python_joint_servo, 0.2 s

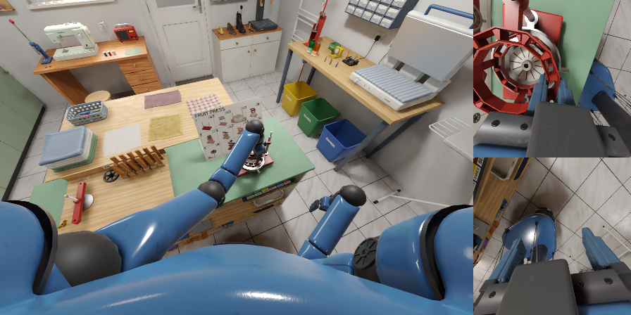R joints 40 -9 121 0 -112 -20, 300 -400 950, 0 0 -100, -34 -94 0, 94. L joints -30 37 67 6 -96 -35, 582 -107 1007, 7 -17 -98, -92 -40 0, 19. Torso joints 790. Base. Camera 102 1 1704, 56 1 -83, 1 -100 0
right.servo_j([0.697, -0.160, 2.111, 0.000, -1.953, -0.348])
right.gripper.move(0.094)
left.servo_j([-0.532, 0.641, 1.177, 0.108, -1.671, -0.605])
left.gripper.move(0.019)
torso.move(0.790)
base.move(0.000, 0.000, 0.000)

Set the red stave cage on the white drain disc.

right.servo_j([0.698, -0.162, 2.112, 0.000, -1.953, -0.349])
left.servo_j([-0.535, 0.632, 1.139, 0.101, -1.619, -0.608])
left.gripper.move(0.000)
